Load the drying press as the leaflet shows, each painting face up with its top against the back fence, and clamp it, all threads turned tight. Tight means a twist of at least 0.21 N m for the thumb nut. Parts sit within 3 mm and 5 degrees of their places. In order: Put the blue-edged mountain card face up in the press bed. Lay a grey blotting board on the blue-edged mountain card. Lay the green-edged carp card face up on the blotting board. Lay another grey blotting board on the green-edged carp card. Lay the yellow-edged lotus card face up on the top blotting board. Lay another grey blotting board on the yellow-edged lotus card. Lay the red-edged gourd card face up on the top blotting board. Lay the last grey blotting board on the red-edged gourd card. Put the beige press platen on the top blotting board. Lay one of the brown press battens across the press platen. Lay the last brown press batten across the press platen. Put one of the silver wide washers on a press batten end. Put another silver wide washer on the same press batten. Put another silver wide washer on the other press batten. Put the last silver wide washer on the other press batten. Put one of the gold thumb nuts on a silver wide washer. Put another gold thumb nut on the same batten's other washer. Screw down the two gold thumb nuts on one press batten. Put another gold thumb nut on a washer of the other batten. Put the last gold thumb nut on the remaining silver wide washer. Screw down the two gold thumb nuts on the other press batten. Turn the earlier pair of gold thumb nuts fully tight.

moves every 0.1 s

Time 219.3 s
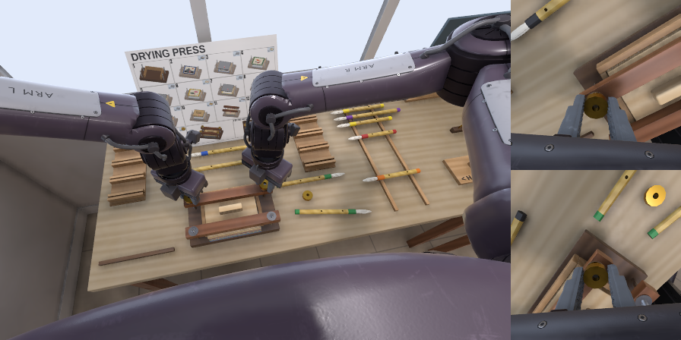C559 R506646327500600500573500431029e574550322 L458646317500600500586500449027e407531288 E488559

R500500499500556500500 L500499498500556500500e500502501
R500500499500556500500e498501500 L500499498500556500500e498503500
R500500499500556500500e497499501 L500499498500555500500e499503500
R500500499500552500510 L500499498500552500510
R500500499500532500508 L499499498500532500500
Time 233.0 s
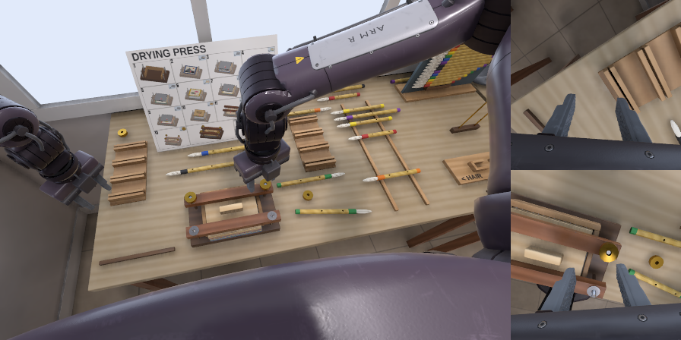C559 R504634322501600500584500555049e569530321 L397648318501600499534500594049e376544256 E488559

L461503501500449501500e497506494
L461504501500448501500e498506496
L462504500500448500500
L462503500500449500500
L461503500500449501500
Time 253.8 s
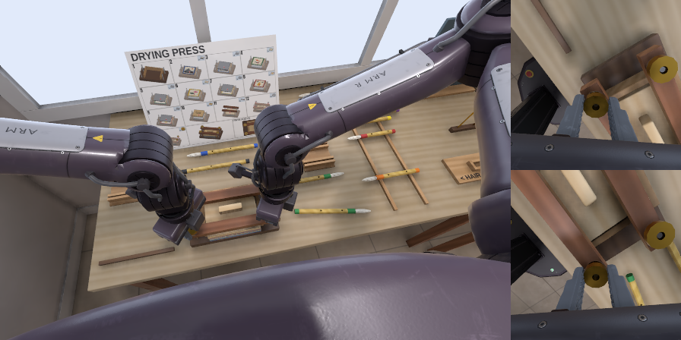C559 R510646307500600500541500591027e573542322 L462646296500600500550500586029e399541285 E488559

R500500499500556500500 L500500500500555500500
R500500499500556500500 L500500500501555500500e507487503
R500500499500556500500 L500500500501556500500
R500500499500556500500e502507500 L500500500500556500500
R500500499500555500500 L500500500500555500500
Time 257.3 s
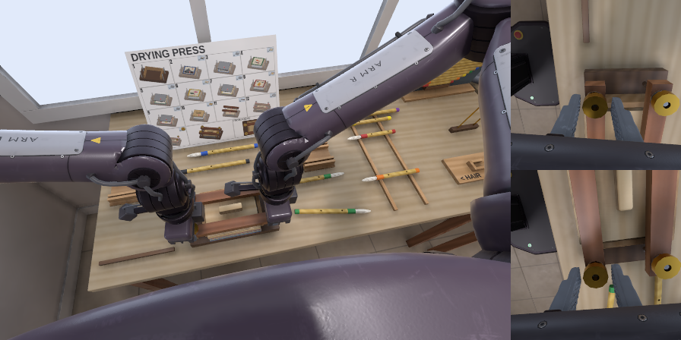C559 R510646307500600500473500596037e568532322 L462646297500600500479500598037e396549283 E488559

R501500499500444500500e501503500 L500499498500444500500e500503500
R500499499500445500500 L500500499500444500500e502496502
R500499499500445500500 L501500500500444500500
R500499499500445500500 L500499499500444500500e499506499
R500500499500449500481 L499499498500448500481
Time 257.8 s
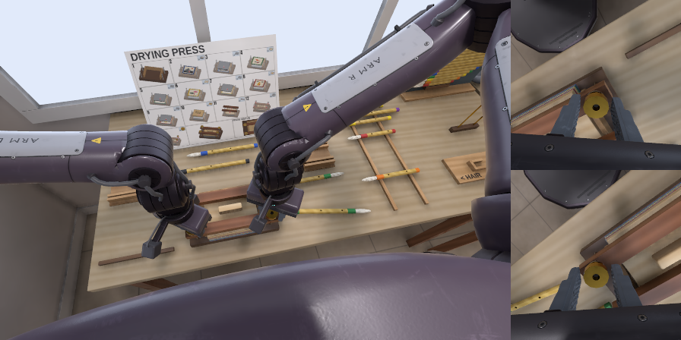C559 R510646306500600500403500524037e566529321 L462646296500600501404500529037e396550283 E488559

R500499499500468500500 L500499499500468500500
R500499499500489500500
L501500499500499500500
hold
hold
hold
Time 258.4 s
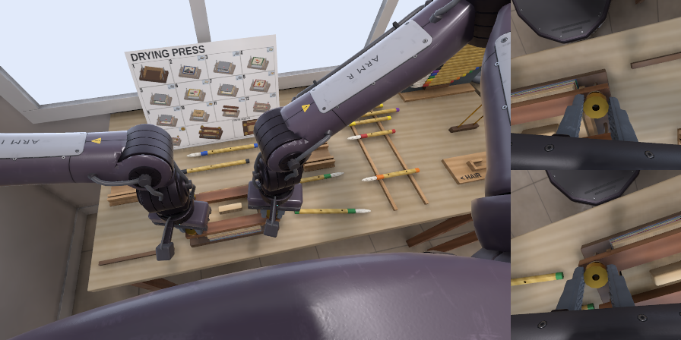C559 R510646306500600500400500505027e564527321 L462646297500600500401500511029e396552283 E488559

hold
R500500500500524500500 L500500499500524500500
R500500500500548500500 L500500499500548500500e502492502
R500500500501555500500 L500500499500555500500
R500500500501556500500 L500500499500555500500e503490504
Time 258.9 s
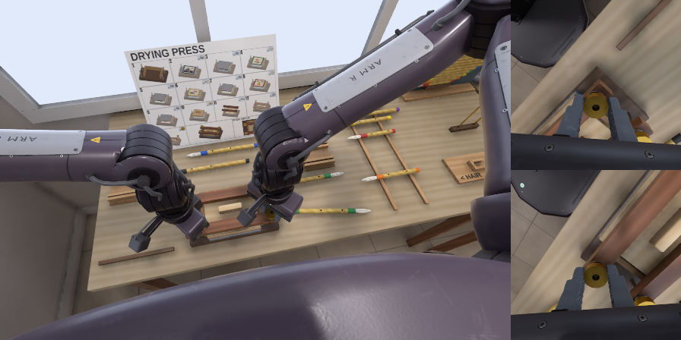C559 R510646307500600500425500566027e567531322 L462646297500600500429500571029e396549283 E488559

R500500500500556500500 L500500499500555500500
R500500500500555500500 L500500499500555500500
R500500499500556500500 L500500499500556500500e504489503
R501500499500556500500 L500500499500556500500
R501500499500555500500 L500500499500556500500
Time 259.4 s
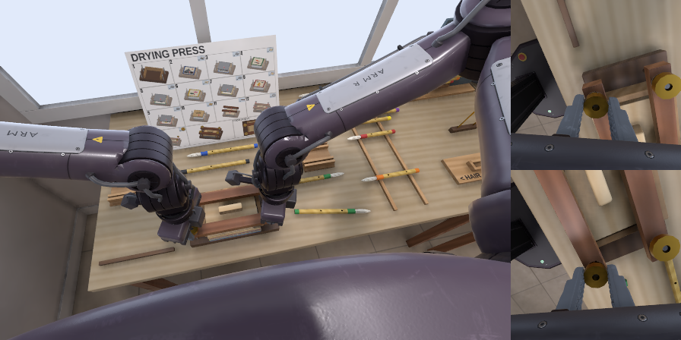C559 R510646307500600500522500597027e572539322 L462646296501600500528500596029e398543285 E488559

R501500499500556500500 L500500499500556500500e506490503
R500500499500556500500e503508500 L500500499500556500500
R500500499500556500500 L500500499501556500500
R500500499500556500500 L500500499501555500500
R500500499500555500500 L500500499500555500500
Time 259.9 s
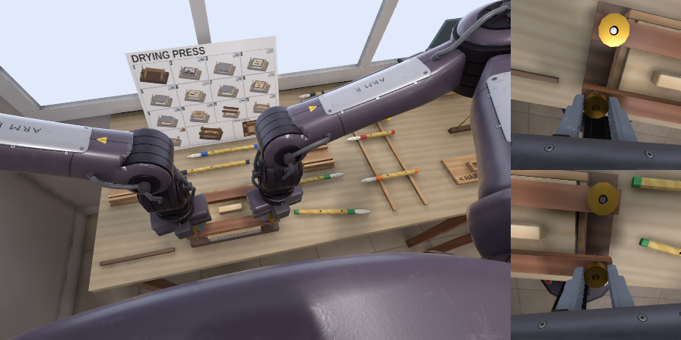C559 R510647307500600500596500527027e575546322 L462647296500600500598500521029e401538286 E488559

R500500499500555500500 L500500499500556500500e510488503
R500500499500556500500e502508499 L500500499500556500500
R500500499500556500500 L500500500500556500500e503497501
R500500499500555500500e500505499 L500500499500556500500
R500500499500556500500e499499500 L500500499501555500500e502501501
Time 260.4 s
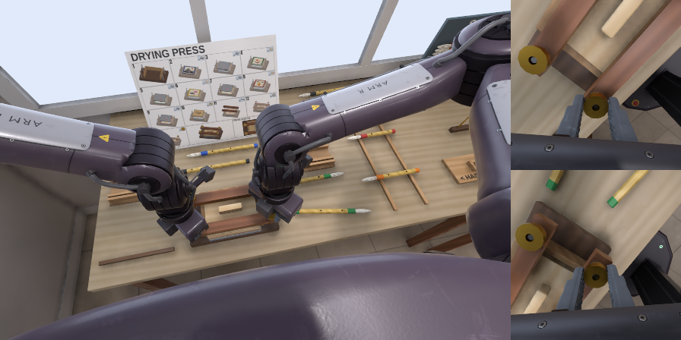C559 R510646307500600500570500428027e577550321 L462647296500600499565500424029e404532287 E488559

R500500499500556500500 L500500499500555500500e496505499
R500500499500555500500e502503500 L500500499500556500500
R500500499500552500510e498496501 L501500499500552500510e498503500
R500500499500532500500 L501500499500532500508
R500500499500511500500
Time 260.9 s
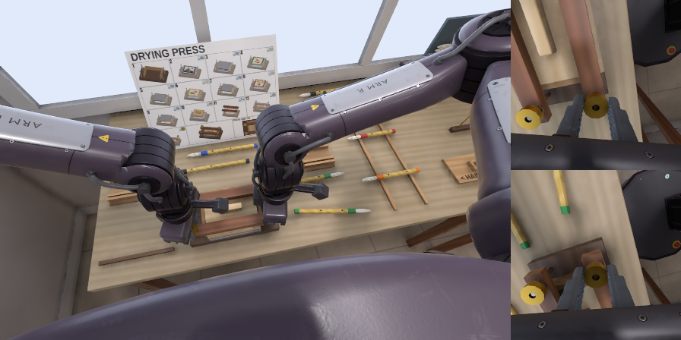C559 R510646307500600500495500400027e576548322 L462646296499600500489500401029e404533287 E488559

hold
L500500499500500500500
hold
R500499499500496500500 L500499500500496500500
R500499499500476500500e497494501 L501499499500476500500
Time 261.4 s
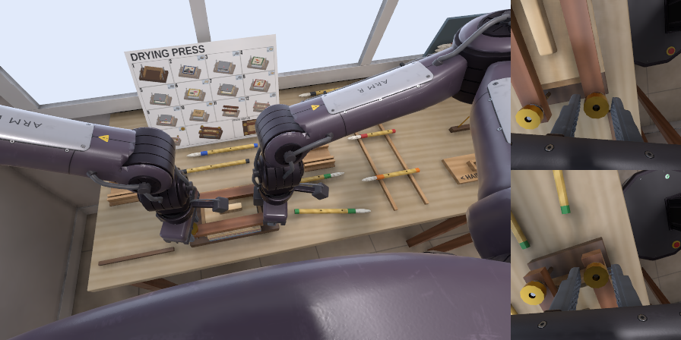C559 R510646306500600500502500400037e576548321 L462646296499600500497500400037e404533287 E488559

R500500499500455500500 L501499499500455500500
R500500499500446500500 L499499499500446500500
R500499499500444500500e495490501 L499500499500445500500
R500499499500444500500 L500500499501444500500
R500499499500445500500e493488501 L501500499501444500500
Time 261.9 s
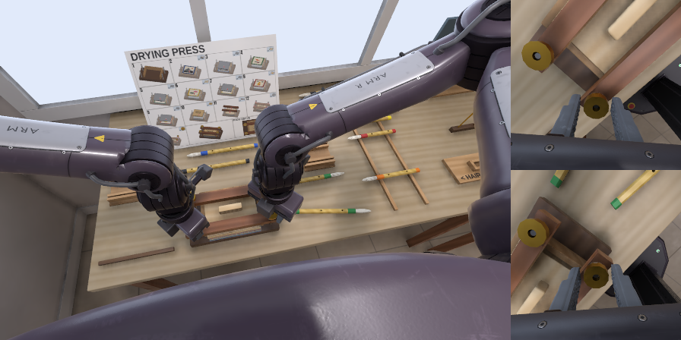C559 R510646306500600499587500451037e574543322 L462646296500600500584500446037e400540285 E488559

R500500499500445500500 L501500499500444500500
R500499500500444500500 L500499499500445500500
R500499499500444500500e493488500 L500499499500445500500e496508499
R500500499500445500500 L500500499500444500500
R501500499500445501500 L500500499500444500500
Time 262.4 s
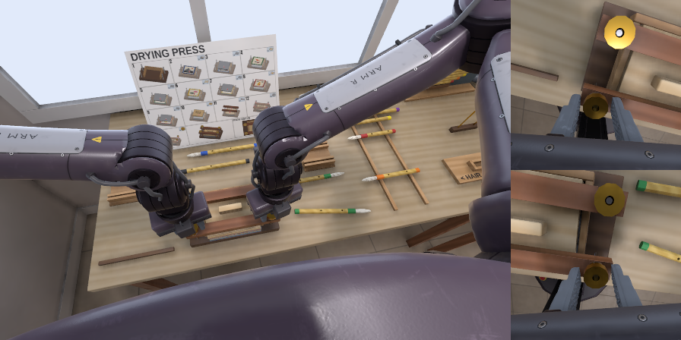C559 R510646307501600500585500553037e570537322 L462646296501600500588500548037e397546284 E488559

R500499499500444501500e494487499 L500499499500445500500
R500499499500444500500 L501499499500445500500
R500499499500444500500e497497500 L501500499500444500500e500504500
R501499499500444500500 L500500499500444500500e503495502
R501500499500445500500e499498500 L501499500500445500500
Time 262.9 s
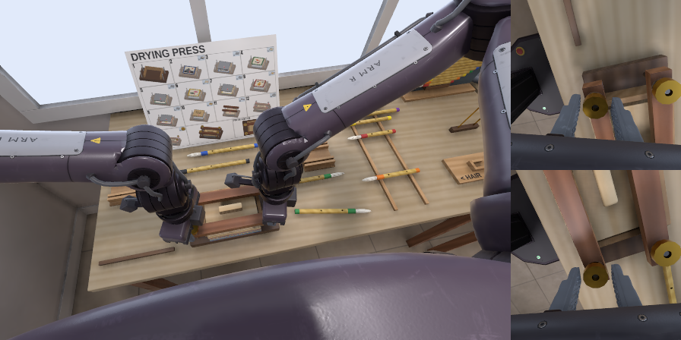C559 R510646307501600500494500600037e567532322 L463646297501600500500500600037e396549283 E488559

R501500499500445500500e501503500 L500499499500445500500e500504499
R500499499500445500500 L500500499500444500500e501497502
R500499499500444500500e503502501 L500499499500444500500
R500500499500444500500 L500499498499445500500
R501500499500445500500 L501500499500444500500
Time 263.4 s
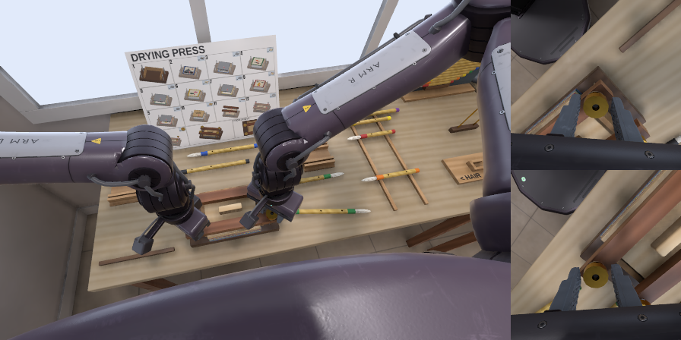C559 R510646306500600500410500543037e567533322 L462647296500600500412500548037e396550283 E488559

R500499499500449500481 L500500499500448500481e500507499
R500499499500468500500 L499499499500468500500
R500500499500489500500 L500499499500489500500
hold
hold
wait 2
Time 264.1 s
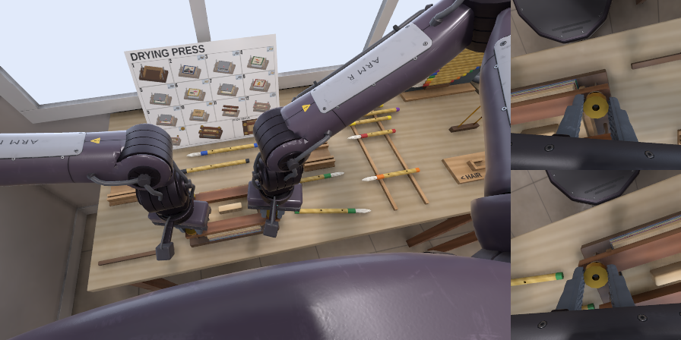C559 R510646307500600500400500505027e565529322 L462646296500600500401500510029e395552282 E488559

hold
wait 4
R500500499500524500500 L500500499500524500500
R500500499500547500500 L500500499500548500500
R500500499500555500500 L500500499500555500500
R500500499500555500500 L500500499500555500500e502490503
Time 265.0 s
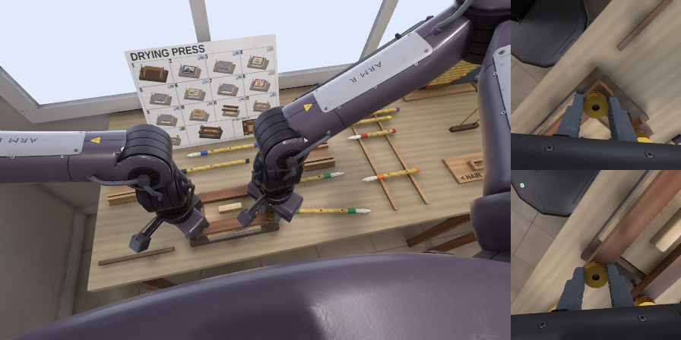C559 R510646307500600500425500567027e568533322 L462646296500600500429500571029e396550283 E488559

R500500499500556500500 L500500499500556500500
R500500499500556500500e508511501 L499500499500556500500
R500500499500555500500 L499500499500555500500
R500500499500555500500 L499500499500555500500
R500500499500556500500e506510499 L499500499500556500500e506489504
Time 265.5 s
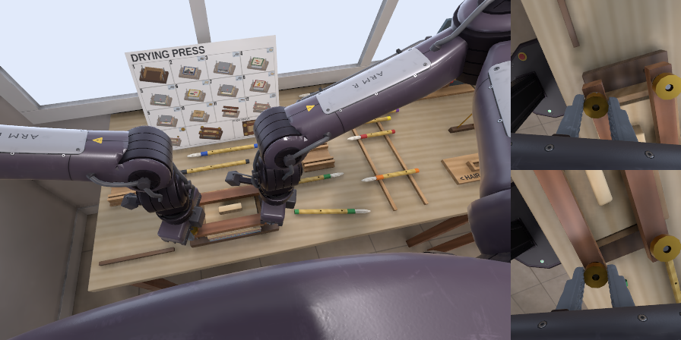C559 R510647307500600500523500597027e572541322 L462647296501600500528500596029e397545284 E488559

R500500499500556500500 L499500499501556500500
R500500499500556500500 L499500499501556500500
R500500499500555500500 L500500499500555501500e508488505
R500500499500555500500 L500500499500555501500
R500500499500556500500e503509500 L500500499500556500500
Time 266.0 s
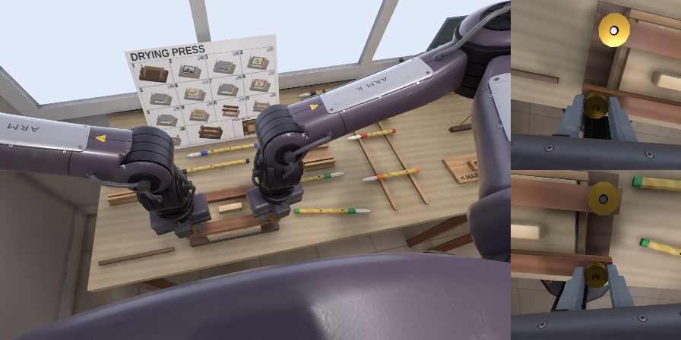C559 R510646307500600500596500527027e575546322 L462646296500600500598500522029e401538286 E488559

R500500499500556500500 L500500499500556500500
R500500499500556500500 L500500499500555500500e508487503
R500500499500555500500e503508499 L500500499500555500500
R500500499500555500500e498497501 L500500499500556500500e502499501
R500500499500556500500 L500500499500556500500
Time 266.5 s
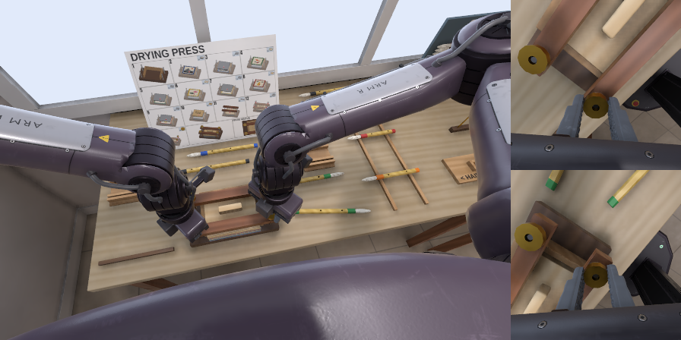C559 R510646307500600500570500429027e576549321 L462646296500600500566500425029e404533287 E488559

R500500499500556500500e501504500 L500500499500556499500e498504499
R500500499500556500500e498497501 L500500499500556500500
R500500499500552500510e498496501 L500500499500551500510e502496501
R500500499500532500500 L500500499500531500508
L500500499500511500500
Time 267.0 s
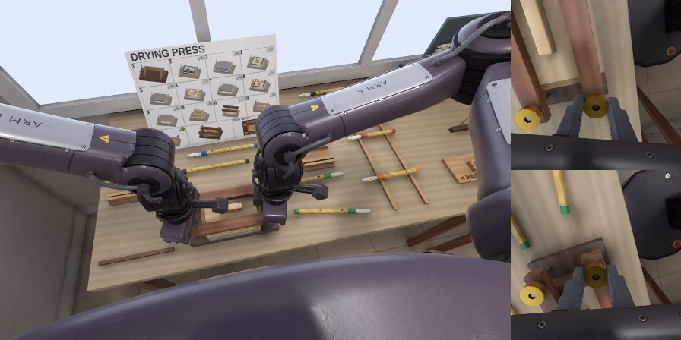C559 R510646307500600500495500400027e576549322 L462647296500600500490500401034e404532287 E488559

hold
hold
hold
R500499499500496500500 L500499499500496500500
R500499499500477500500 L500499499500476500500
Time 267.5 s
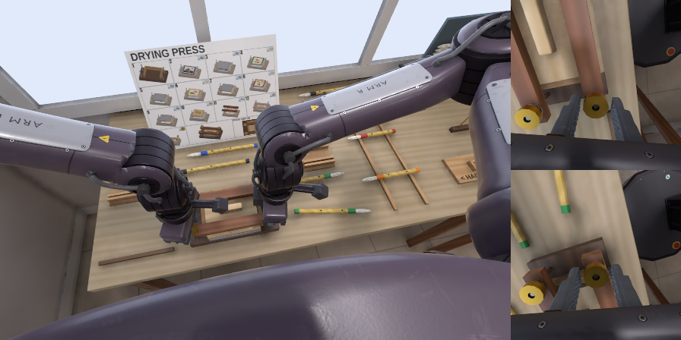C559 R510646307500600500503500400037e576549321 L462647296500600500497500400037e404532287 E488559

R500499499500455500500 L500500499500455500500
R500500499500446500500e496490501 L500500499500446500500
R500500499500445500500 L500500499500445500500e494511498
R500499499500445500500 L500499499500444500500
R500499499500444500500 L500499500501444500500
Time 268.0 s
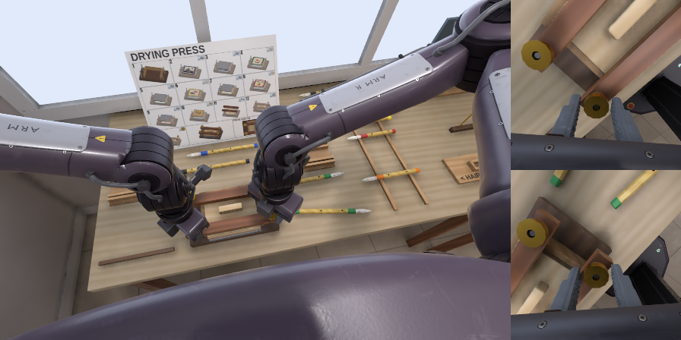C559 R510646306500600500587500451037e574544322 L462647296500600500584499446037e400538286 E488559

R500500499500444500500 L500500499500444500500
R500499499500444500500e494488501 L500500499500445500500e495510497
R500499500500444500500 L500500499500445501500
R501499499500445500500 L501499499500444501500
R501500499500445500500e494488500 L501499499500444500500e496510498
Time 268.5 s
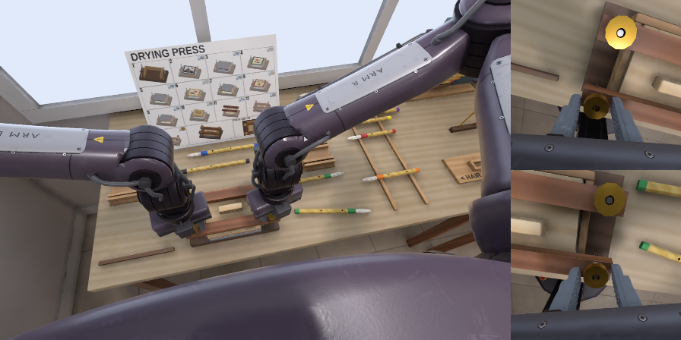C559 R510646306501600500585500553037e571538322 L462647296500600500587500549037e398545284 E488559

R500499499500444501500 L500500499500445500500
R500499499500445501500 L500500498500445500500
R500500499500445500500e490488499 L500499499500444500500e497508497
R500500499500444500500e496496500 L500499499500444500500
R500499499500444500500 L500499499500445500500e501500500
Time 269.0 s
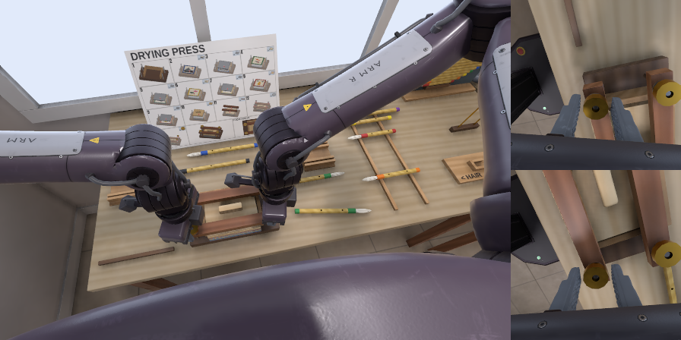C559 R510646307500600500494500600037e568533322 L462646296501600500499500600037e396550283 E488559

R501499499500445500500e503502501 L501500499500445500500e502498501
R501499499500445500500 L501500499500445501500
R501500499500445500500e501502500 L501500499500444500500e502500502
R500500499500444500500e502504500 L500499499500444500500e502495502
R500500499500444500500 L500499499500445500500
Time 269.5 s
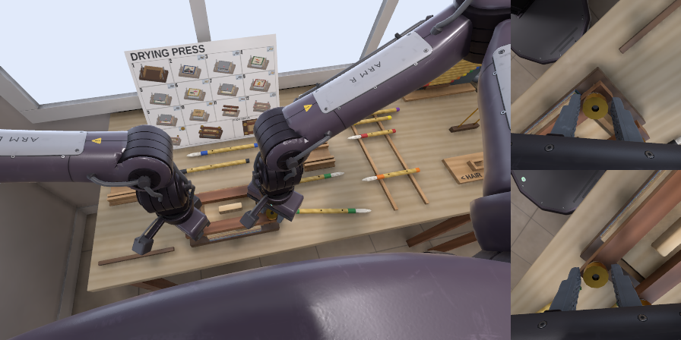C559 R510646307500600500410500543037e568533322 L462646296500600500412500548037e396549283 E488559

R500499499500448500481 L500499499500448500481
R500499499500468500500 L500500499500468500500
L500500499500490500500
hold
L500499499500500500500
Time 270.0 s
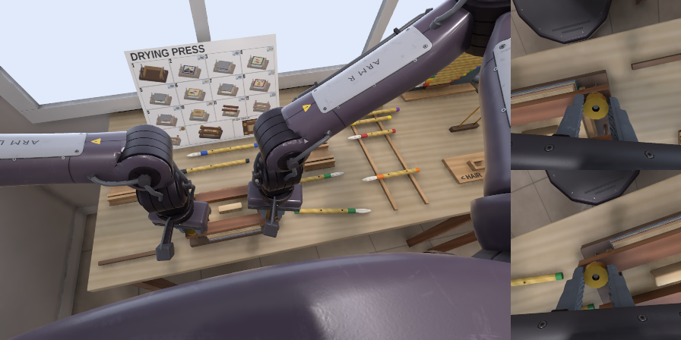C559 R510646307500600500400500505027e566530322 L462646296500600500401500510029e395552282 E488559

hold
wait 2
R500500499500523500500 L500499499500523500500e501492502
R500500499500547500500 L500499499500547500500
R500500499500554500500 L500499499500555500500
R500500499500555500500 L500499499500555500500e504490504
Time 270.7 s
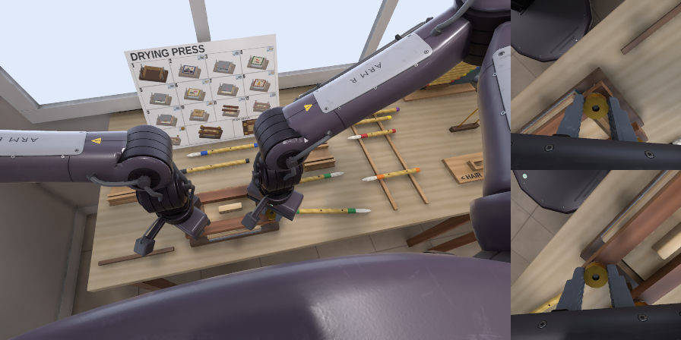C559 R510646306500600500418500557027e569535322 L462647296500600500421500562029e396549283 E488559

R500500499500555500500 L500499499500555500500
R500500499500555500500 L500499499500555500500
R500500499500555500500e505510500 L500499499500555500500e504489503
R500500499500555500500 L500499499500555500500
R500500499500555500500 L500499499500555500500
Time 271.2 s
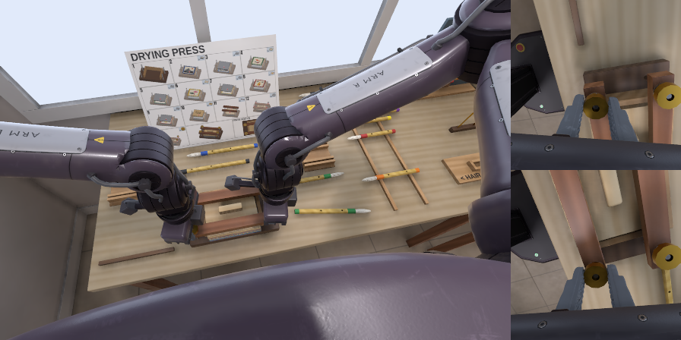C559 R510646306500600500510500599027e573541322 L462647296500600500515500599029e398543285 E488559

R500500499500555500500 L500499499500555500500e505487503
R500500499500555500500 L500499499500555500500
R500500499500555500500 L500499499500555500500
R500500499500555500500e503508499 L500499499500555500500e505488502
R500500499500555500500 L500499499500555500500
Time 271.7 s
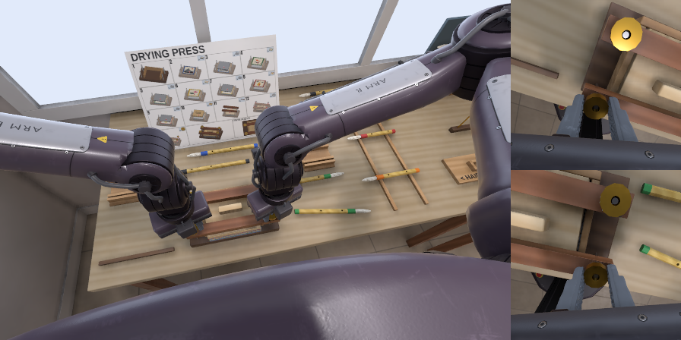C559 R510646306500600500592500540027e575547322 L462647296500600499594500535029e402537286 E488559

R500500500500555500500 L500499499500555500500e508487503
R500500500500554500500 L500499499500554500500e502494501
R500500500500555500500e499500500 L500499499500554500500
R500500500500555500500e498496501 L500499499500555500500e502496501
R500500499500555500500 L499499499500555500500e497503499
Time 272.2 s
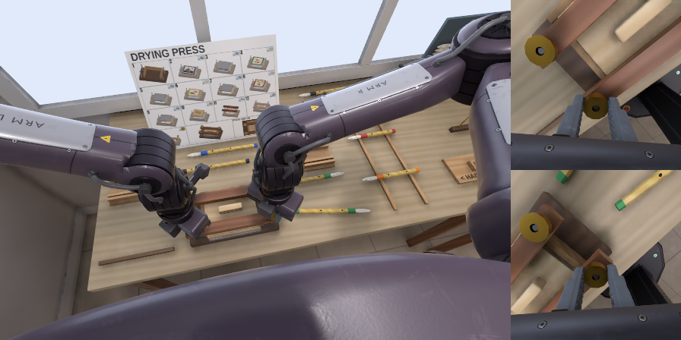C559 R510646307500600500580500440027e576549322 L462647297500600500577500436029e404533288 E488559

R500500499500555500500e500502500 L499499499500555500500
R500500499500555500500e498497501 L499500499500555500500e497502499
R500500499500551500510 L499500499500551500510
R500500499500531500500 L499499499500531500508
R500500499500510500500 L499499499500511500500
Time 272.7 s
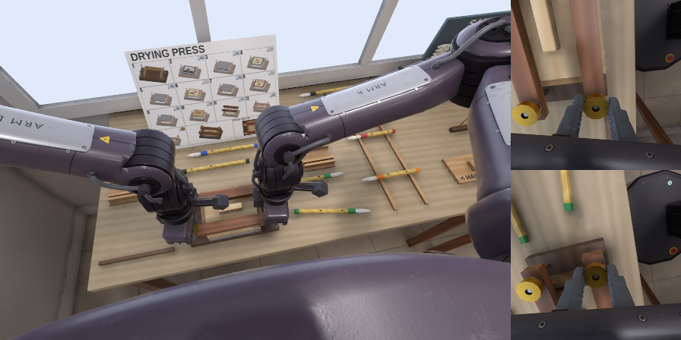C559 R510646306500600500502500400027e577550321 L462647296500600500498500400036e404533287 E488559

hold
hold
R500499499
R500499499500496500500 L501500499500495500500
R500499499500476500500 L501500499500476500500
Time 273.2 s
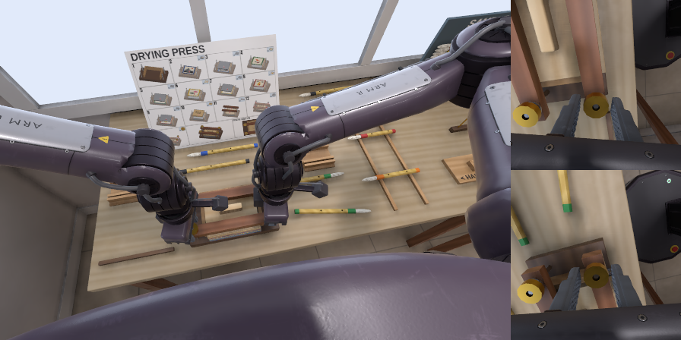C559 R510647306500600500504500400037e577550321 L462647296500600500499500400037e404533287 E488559

R500499499500455500500e496490502 L500500499500455500500
R500499499500446500500 L500499499500446500500
R500500499500445500500 L499499499500445500500
R501500499500445500500e495490501 L500499500500444500500
R500499499500445500500 L501500499500444500500
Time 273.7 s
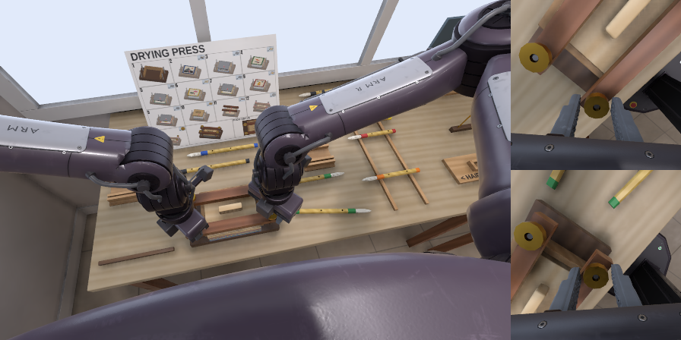C559 R510646307500600500585500447037e575545322 L462647296500600499582499443037e400540285 E488559

R500499499500444500500 L500500499500445500500
R500499499500444500500e494487501 L500500499500445501500
R500499499500445500500 L500499499500445501500
R500500499500445500500 L501499499500444500500e497510498
R501500499500444500500 L500500499500444500500
